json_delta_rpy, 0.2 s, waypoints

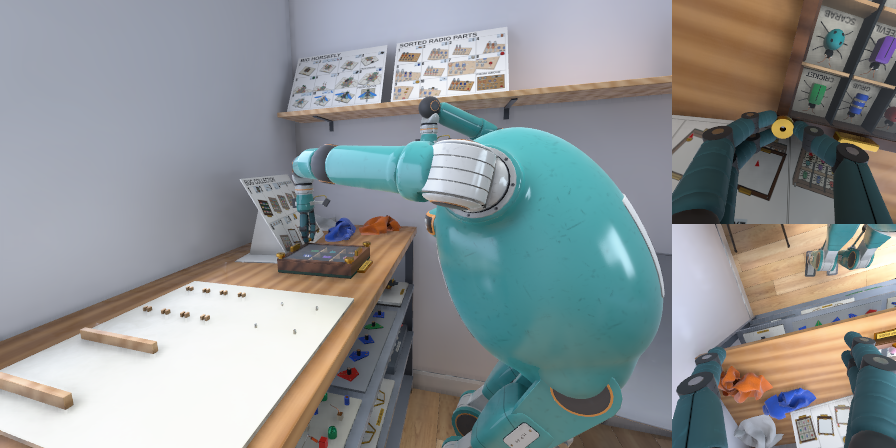R 291 -358 245, 0 0 -100, 0 100 0, 126, tips 0 -75 146, 12 74 147, -12 74 147. L 609 -60 62, -1 -2 -100, -37 93 -1, 16, tips 0 18 145, 12 -16 146, -12 -15 147. Base. Camera -43 822 299, 51 -84 -17, -86 -52 -3

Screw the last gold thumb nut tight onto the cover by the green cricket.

{"right": {"position": {"x": 0.2, "y": 0.1, "z": 0.3}}, "left": {"position": {"x": 0.9, "y": 0.4, "z": 0.0}, "rotation": {"roll": 0.0, "pitch": 0.0, "yaw": -7.0}, "grip": 0.01, "thumb": {"thumb_x": 0.0, "thumb_y": -14.2, "thumb_z": -5.7}, "index": {"index_x": 0.0, "index_y": 10.3, "index_z": -3.8}, "middle": {"middle_x": 0.0, "middle_y": 12.7, "middle_z": -4.8}}, "base": {"forward": -0.1, "left": 0.0, "turn_left": 0.0}}
